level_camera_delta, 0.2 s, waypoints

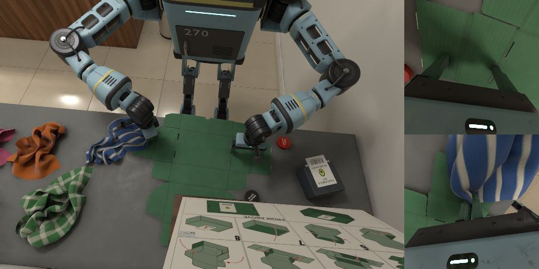R -189 869 418, 0 100 1, -47 -1 88, 5. L 205 881 358, 0 100 0, -100 0 9, 100. Base. Camera 896, 3 90 44, 100 -3 0

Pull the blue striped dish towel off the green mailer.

R500501500500500500495 L501502500500500499499 B500500500
